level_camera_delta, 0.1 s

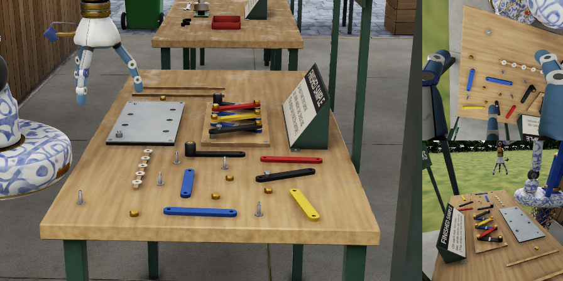R -229 384 1400, 0 100 0, 31 0 95, 141, tips 0 -79 147, 68 39 147, -68 39 147. Base. Camera 1491, 0 34 94, 100 0 0

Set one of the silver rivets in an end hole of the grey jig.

R517491523500500500481t500510499i490494499m510494499
